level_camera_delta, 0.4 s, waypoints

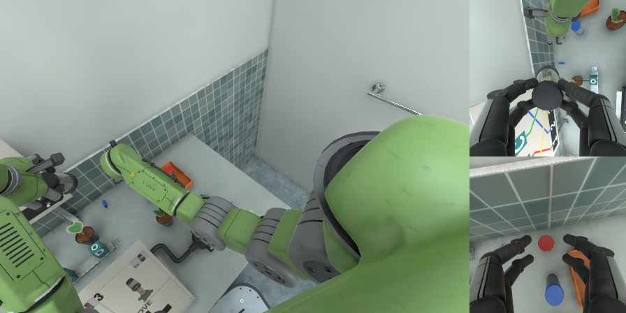R -391 681 457, -35 82 45, 79 0 61, 50, tips 18 -33 147, 18 33 147, -18 33 146, -18 -33 147. L -447 455 265, -28 84 46, 51 54 -67, 29, tips 18 22 145, 18 -23 145, -18 -22 146, -18 23 146. Base. Camera 814, 0 80 60, 100 0 0

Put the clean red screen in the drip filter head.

R499510499500500501501t500500500i500500500m500499500r500500500 L500500501499501500486t499476490i504535483m504534483r504465484 B500500500
